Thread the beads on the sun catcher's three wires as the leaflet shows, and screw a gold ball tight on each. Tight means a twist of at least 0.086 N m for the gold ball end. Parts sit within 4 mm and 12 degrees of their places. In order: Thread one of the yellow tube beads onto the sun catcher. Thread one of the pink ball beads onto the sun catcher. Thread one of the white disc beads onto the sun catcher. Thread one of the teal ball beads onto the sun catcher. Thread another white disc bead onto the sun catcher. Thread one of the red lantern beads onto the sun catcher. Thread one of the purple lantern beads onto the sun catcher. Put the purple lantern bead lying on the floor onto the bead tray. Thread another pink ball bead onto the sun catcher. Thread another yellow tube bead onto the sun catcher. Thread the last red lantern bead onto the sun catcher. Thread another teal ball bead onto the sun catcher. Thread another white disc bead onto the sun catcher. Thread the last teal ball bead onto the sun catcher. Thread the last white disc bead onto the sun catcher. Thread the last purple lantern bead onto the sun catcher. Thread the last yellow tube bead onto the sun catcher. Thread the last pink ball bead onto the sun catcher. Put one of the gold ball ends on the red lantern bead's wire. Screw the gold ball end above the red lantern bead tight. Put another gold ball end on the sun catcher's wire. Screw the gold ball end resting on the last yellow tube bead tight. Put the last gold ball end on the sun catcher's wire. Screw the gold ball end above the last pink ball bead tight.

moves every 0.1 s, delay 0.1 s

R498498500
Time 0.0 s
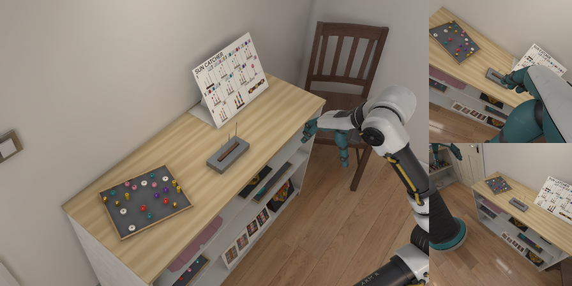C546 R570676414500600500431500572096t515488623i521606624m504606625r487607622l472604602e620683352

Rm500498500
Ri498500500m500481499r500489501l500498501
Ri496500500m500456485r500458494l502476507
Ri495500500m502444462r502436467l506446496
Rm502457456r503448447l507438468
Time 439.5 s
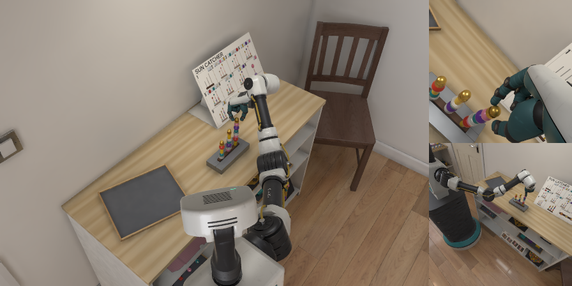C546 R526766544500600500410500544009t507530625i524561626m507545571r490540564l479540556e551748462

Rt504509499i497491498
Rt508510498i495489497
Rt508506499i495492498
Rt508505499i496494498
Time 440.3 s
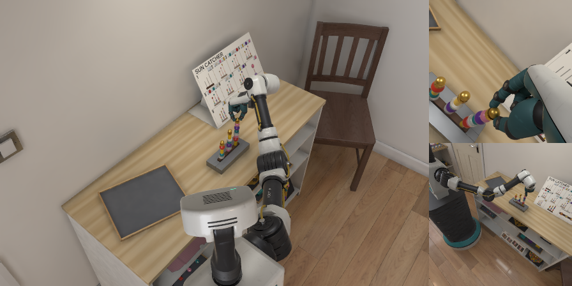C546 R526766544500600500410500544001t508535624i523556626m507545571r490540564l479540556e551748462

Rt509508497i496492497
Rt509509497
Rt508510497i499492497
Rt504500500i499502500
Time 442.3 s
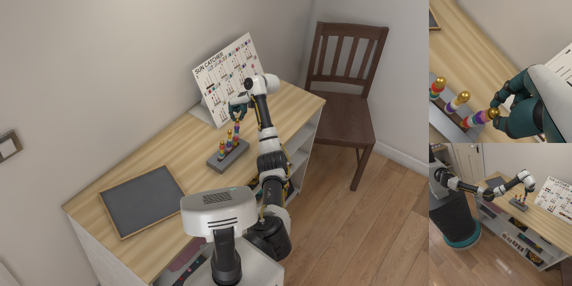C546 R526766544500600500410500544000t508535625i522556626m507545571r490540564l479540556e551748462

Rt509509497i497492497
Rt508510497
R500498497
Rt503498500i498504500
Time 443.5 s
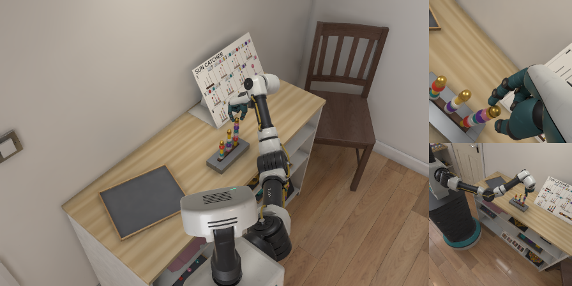C546 R526767544500600500410500544003t503533625i528558626m507545571r490540564l479540556e551748462

Rt508510499i494489497
Rt508505500i496493498
hold
Rt509505499i497494497
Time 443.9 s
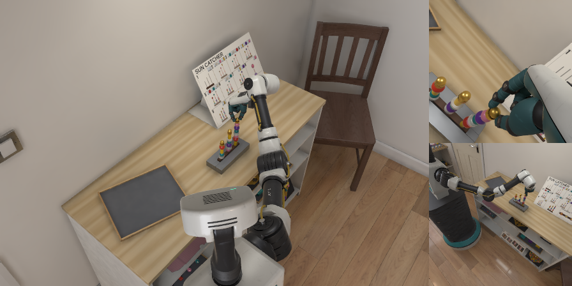C546 R526766544500600500410500544000t506537625i525555626m507545571r490540564l479540556e551748462

Rt509505498i496494497
Rt510506498i495493497
Rt510507497i495493497
Rt509508497i495492497
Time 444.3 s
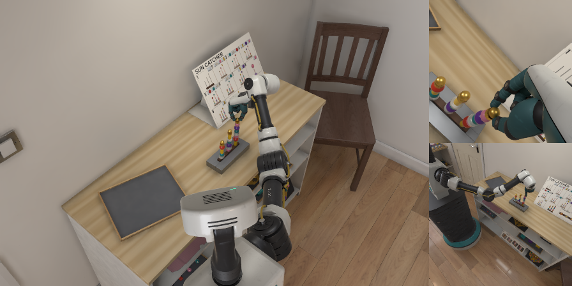C546 R526767544500600500410500544002t509534625i521557626m507545571r490540564l479540556e551748462

Rt509509497
hold
Rt503499500i499502500
Rt502496500i499505500
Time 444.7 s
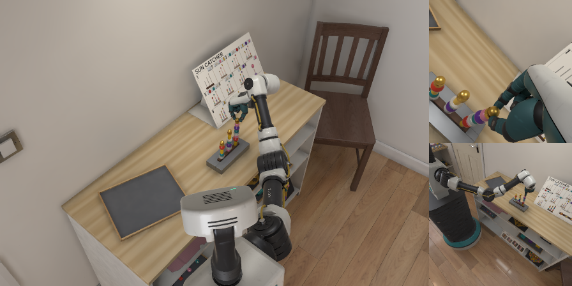C546 R526767544500600500410500544004t515532625i516557626m507545571r490540564l479540556e551748462

Rt501496500i499506500
Rt497497500i502504500
Rt491500500i508500500
Rt488504500i512496500
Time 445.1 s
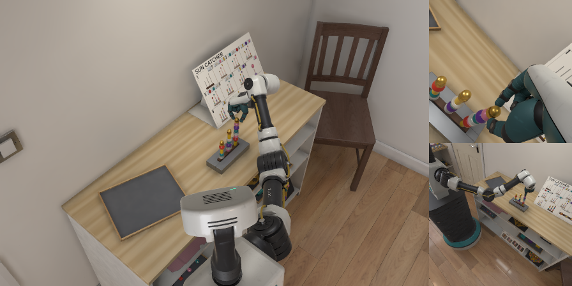C546 R526767544500600500410500544011t514528625i516563626m507545571r490540564l479540556e551748462

Rt489506500i511494500
Rt496508499i505493499
Rt502509499i498492498
Rt507510498i494490497
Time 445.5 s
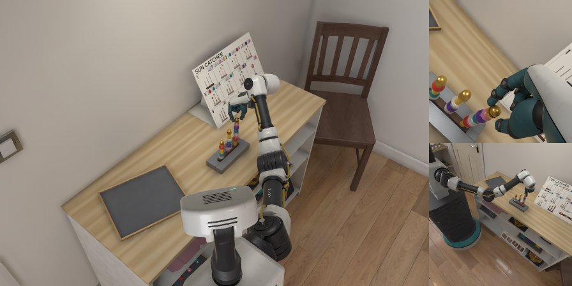C546 R526767544500600500410500544001t503535625i528556625m507545571r490540564l479540556e551748462

Rt509506499i495492498
hold
Ri497494498
Rt508506499i496494498
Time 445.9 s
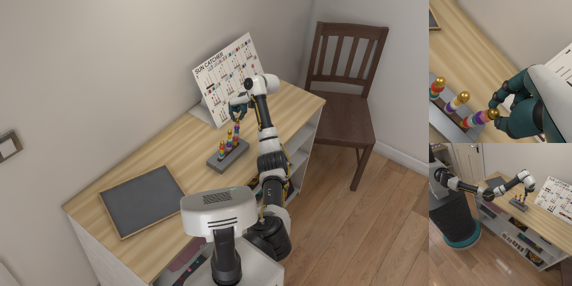C546 R526766544500600500410500544000t506536624i525554626m507545571r490540564l479540556e551748462

Rt509506498i495494497
Rt509507498i495494497
Rt510508497i496493497
Ri497493497
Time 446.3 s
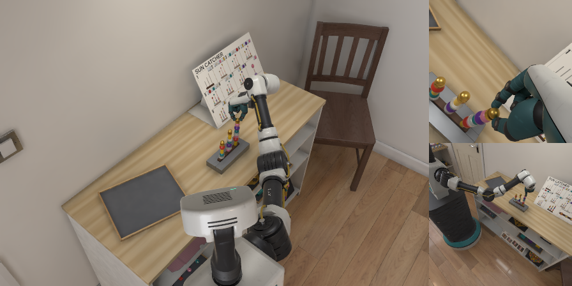C546 R526767544500600500410500544003t510533625i519556626m507545571r490540564l479540556e551748462

Rt508510497
Rt504500500i498502500
Rt504497500i499504500
Rt503495500i499506500
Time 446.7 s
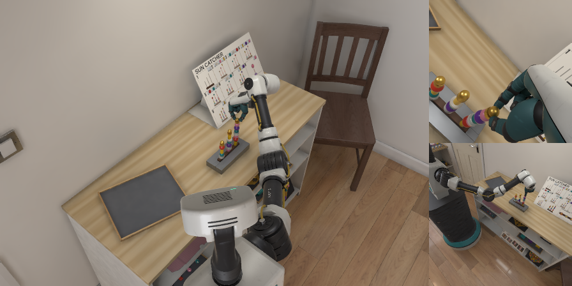C546 R526766544500600500410500544005t514532625i516558626m507545571r490540564l479540556e551748462

Rt500496500i501504500
Rt494499500i506502500
Rt488503500i510498500
Rt487506500i511495500
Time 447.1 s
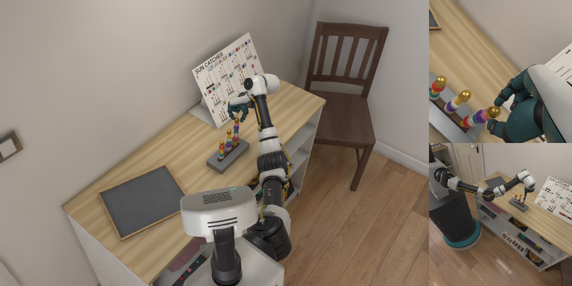C546 R526767544500600500410500544011t513528625i519563626m507545571r490540564l479540556e551748462

Rt492507500i507493500
Rt500508499i501492499
Rt506510499i496490498
Rt508510498i494490497
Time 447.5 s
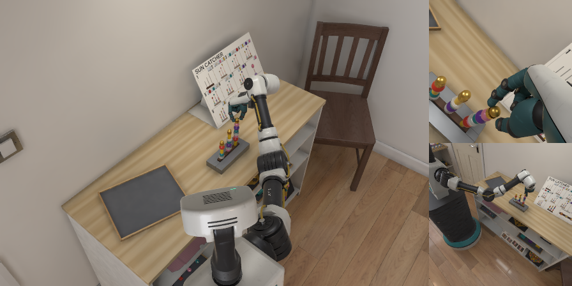C546 R526767544500600500410500544000t504536624i527555625m507545571r490540564l479540556e551748462

Rt508505499i496493498
Rt508505499i496494498
Rt509505499
Rt509506498i496494497
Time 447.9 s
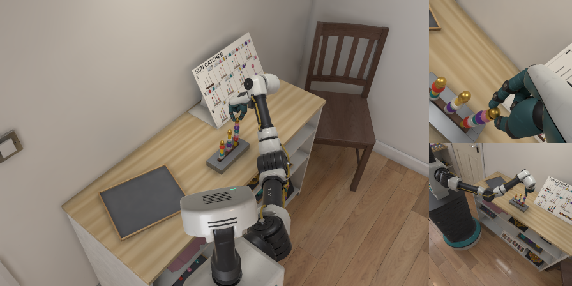C546 R526767544500600500410500544000t506536624i524555626m507545571r490540564l479540556e551748462

Rt510507498i496493497
Ri496493497
Rt510509497i496492497
hold
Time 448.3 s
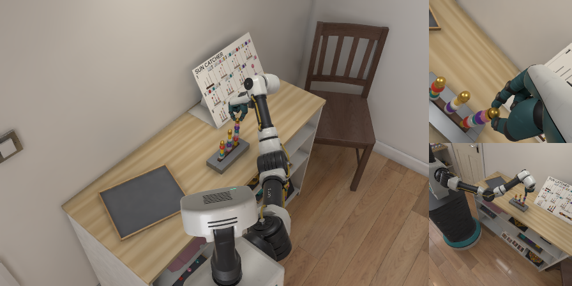C546 R526767544500600500410500544003t510533625i519557626m507545571r490540564l479540556e551748462

hold
Rt504499500i499503500
Rt503496500i499506500
R500499497t501496500i499506500
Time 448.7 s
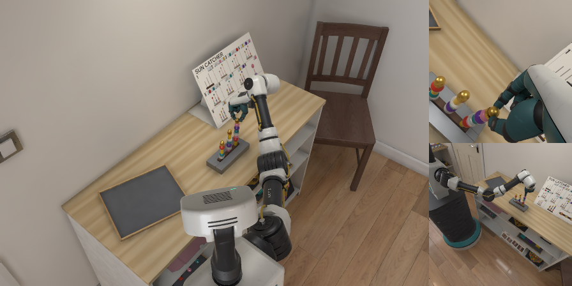C546 R526767544500600500410500544005t515532625i516558626m507545571r490540564l479540556e551748462

Rt496497500i503503500
Rt490501500i509499500
Rt487505500i512495500
Rt490507500i509494500
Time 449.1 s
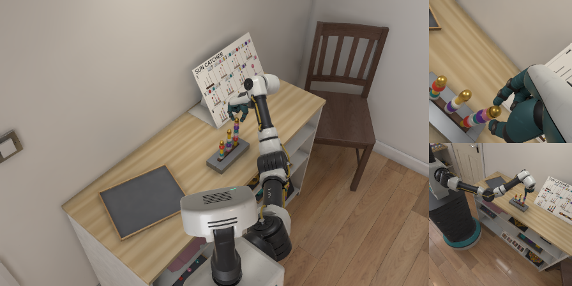C546 R526767544500600500410500544010t510529625i522562626m507545571r490540564l479540556e552748462

Rt497508499i503493499
Rt504509499i497491498
Rt508510498i495490497
Rt508506500
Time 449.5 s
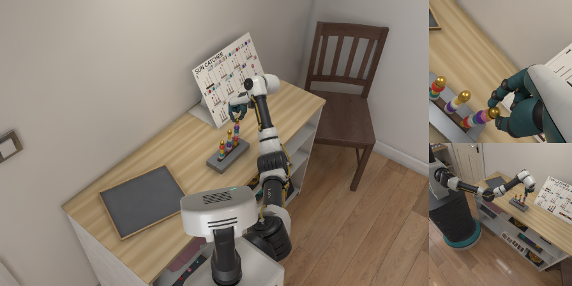C546 R526767544500600500410500544000t505537624i526554625m507545571r490540564l479540556e552748462

Rt508505499i496494498
Rt508505499
Rt509505498i496494497
R500498498t509506498i495493497
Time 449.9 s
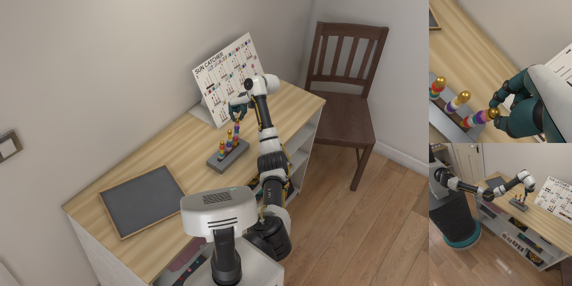C546 R526767544500600500410500544000t507536624i524555626m507545571r490540564l479540556e552748462

Rt510507498i495493497
Rt509508497i495492497
Rt508510497i497492497
Rt508510497
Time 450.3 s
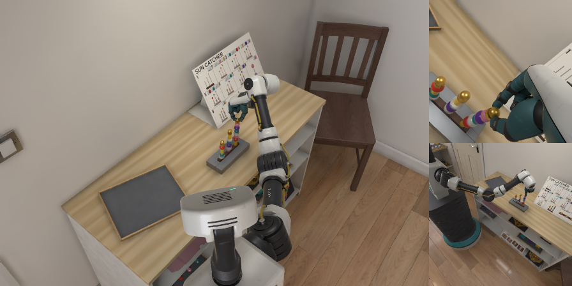C546 R526767544500600500410500544004t512532625i517557626m507545571r490540564l479540556e551748462

Rt504500500i499502500
Rt503497499i500505500
Rt501496499i499506500
Rt498497500i502504500
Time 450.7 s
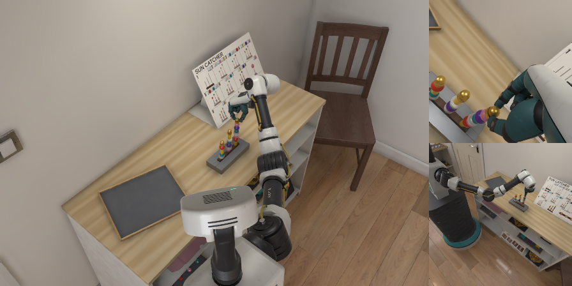C546 R526767544500600500410500544007t516531624i516560626m507545571r490540564l479540556e552748462

Rt492499500i507501500
Rt488503500i511497500
Rt488506500i511494500
Rt494507500i506493500
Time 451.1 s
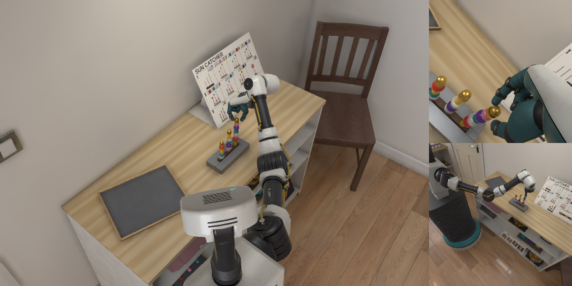C546 R526767544500600500410500544009t507530624i524561626m507545571r490540564l479540556e552748462

Rt501509500i499492499
Rt507510499i495490497
Rt508509499i494490497
Rt508505499i496493498
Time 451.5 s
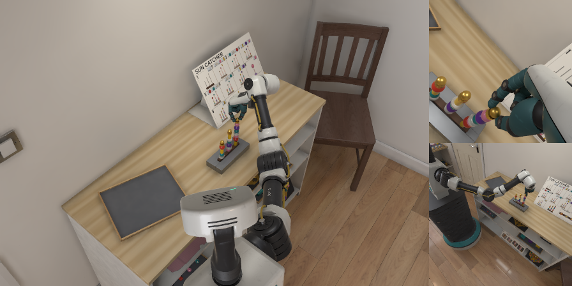C546 R526767544500600500410500544000t505538624i526554625m507545571r490540564l479540556e552748462

Rt508504499
Rt509505499i496494497
Rt509506498
Rt510507498i495494497
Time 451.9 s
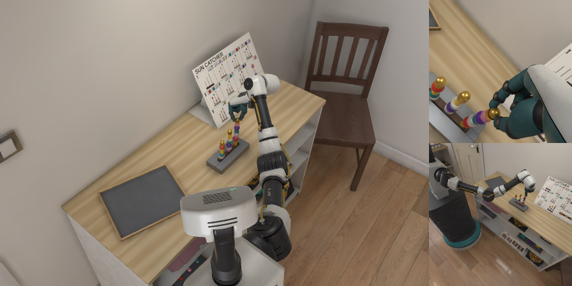C546 R526767544500600500410500544000t507536624i524555626m507545571r490540564l479540556e551748462

Rt510508497i496493497
Ri496492497
Rt508510497
Rt507510497
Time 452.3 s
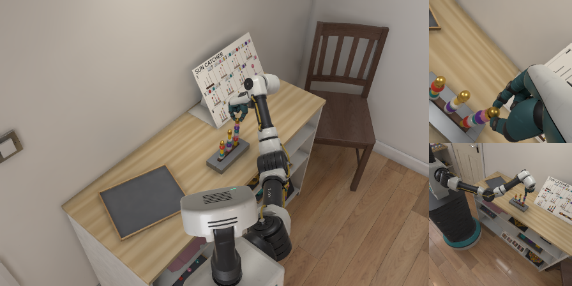C546 R526767544500600500410500544004t513533625i517557626m507545571r490540564l479540556e552748462

Rt504498500i499503500
Rt503495500i499506500
Rt500496500
Rt494498500i504503500
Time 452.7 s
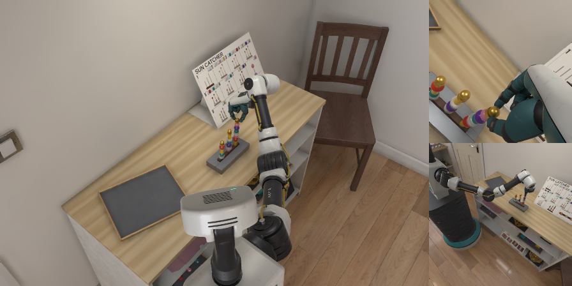C546 R526767544500600500410500544009t517530625i516561626m507545571r490540564l479540556e552748462

Rt489502500i510499500
Rt487505500i512495500
Rt491507500i508494500
Rt498508499i502492499
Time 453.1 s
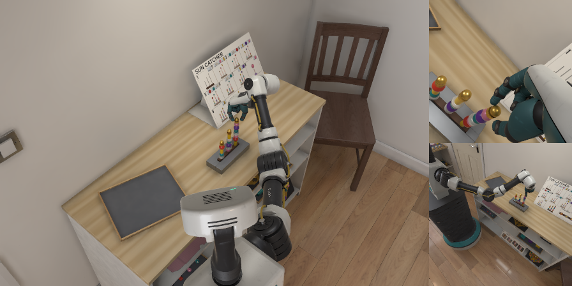C546 R526767544500600500410500544007t504531625i526560626m507545571r490540564l479540556e552748462

Rt505510499i496490498
Rt509510498i495489497
Rt509505499i496493498
hold
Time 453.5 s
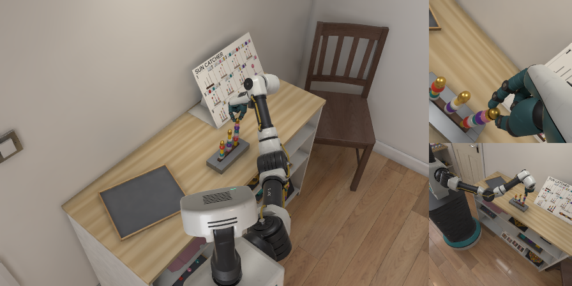C546 R526767544500600500410500544000t505538624i525554625m507545571r490540564l479540556e552748462

Rt508504499i496494497
Rt509505498i496494497
Rt509506498i495494497
Rt509507498i495494497
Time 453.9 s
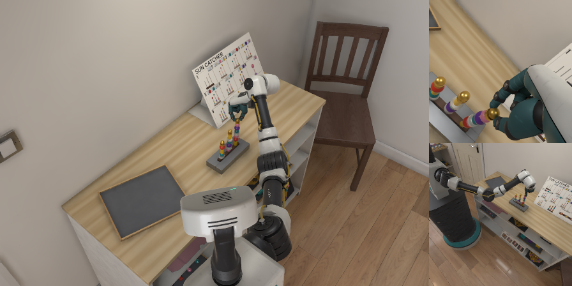C546 R526767544500600500410500544000t508535624i523555625m507545571r490540564l479540556e551748462

Rt510509497
Ri497493497
Rt508510497i499492498
Rt504499500i498503500
